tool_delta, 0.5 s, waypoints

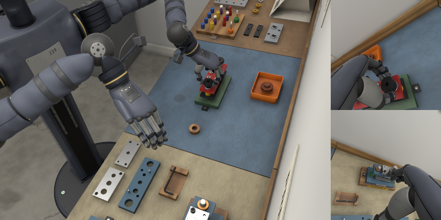R -107 602 488, 0 100 0, 68 0 -73, 96, tips 15 -12 123, 21 106 124, 4 106 125, -13 107 122, -28 104 102. L 78 800 841, -1 100 0, -98 -1 21, 30, tips 16 -24 124, 24 -70 125, 6 -69 125, -10 -40 58, -21 -39 53. Camera 915, -7 74 66, 100 10 0

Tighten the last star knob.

R500501500 L501501500501500601485t500485496i499508498m500507498r500499498l500498498
